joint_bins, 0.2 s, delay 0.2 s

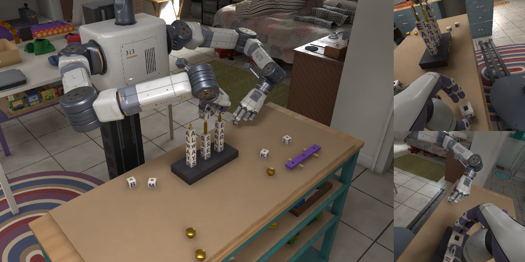R joints 88 25 -77 82 126 -81 -27, 480 -1 1019, -41 0 -91, -3 100 1, 19, tips 15 29 124, 24 63 125, 7 62 126, -10 43 56, -22 42 51. L joints 40 74 -51 108 118 -73 -43, 377 276 848, -39 -12 -91, -30 95 0, 35, tips 15 -22 125, 23 -72 126, 6 -72 125, -10 -40 66, -22 -40 59. Torso joints 628. Base. Camera 1189 -668 1564, -63 56 -53, 67 74 -1

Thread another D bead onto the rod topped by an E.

127 130 119 129 130 135 122 10 128 128 128 128 128 128 128 128 128 128 128 128 128 128 128 129 129 127 129 128 129 128 19 128 125 128 128 132 128 128 131 128 128 128 128 128 128 128 126 128 128 128
